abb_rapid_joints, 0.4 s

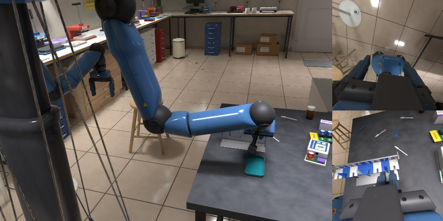R joints 90 10 93 45 -96 -77, 240 -649 66, 71 -6 -70, -9 -100 0, 13. L joints -15 19 95 0 -115 15, 523 96 82, 0 0 -100, 0 -100 0, 94. Torso joints 671. Base. Camera -682 -539 581, 88 22 -42, 23 -97 -4
T_ROB_R: MoveAbsJ [89.8,10.4,93.2,45.3,-95.8,-76.7], vmax, fine, tool0;
T_ROB_R: g_MoveTo 12.6;
T_ROB_L: MoveAbsJ [-15.1,19.4,95.4,0.0,-114.9,15.1], vmax, fine, tool0;
T_ROB_L: g_MoveTo 94.0;
Set_torso [671.4];
Set_base [0.0,0.0,0.0];

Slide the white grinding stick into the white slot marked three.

T_ROB_R: MoveAbsJ [91.3,10.0,93.8,45.6,-97.1,-77.6], vmax, fine, tool0;
T_ROB_L: MoveAbsJ [-15.1,19.4,95.5,0.0,-114.9,15.1], vmax, fine, tool0;
Set_base [-0.1,0.0,0.0];
